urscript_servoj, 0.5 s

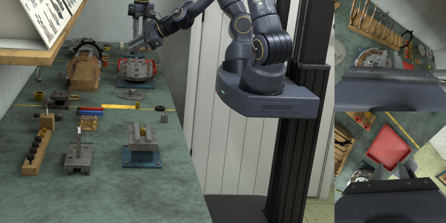R joints 10 27 23 90 -31 72 68, 486 -218 157, 0 0 -100, -72 -70 0, 40. L joints -72 49 -55 118 -22 -19 78, 527 -20 143, 78 -28 -55, 5 -86 51, 18. Torso joints 504. Base. Camera 607 1759 507, -12 -94 -33, -99 11 7
servoj([0.1780, 0.4680, 0.3957, 1.5713, -0.5482, 1.2523, 1.1886]) # right
rq_move(162) # right
servoj([-1.2612, 0.8598, -0.9517, 2.0544, -0.3793, -0.3360, 1.3569]) # left
rq_move(213) # left
set_torso([0.504])
set_base([0.000, 0.000, 0.0000])

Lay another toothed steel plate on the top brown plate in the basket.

servoj([0.1844, 0.4631, 0.3908, 1.5705, -0.5458, 1.2537, 1.1856]) # right
servoj([-0.9951, 0.9193, -0.6660, 1.5997, -0.6035, 0.2342, 1.1402]) # left
set_base([0.000, 0.000, -0.0001])
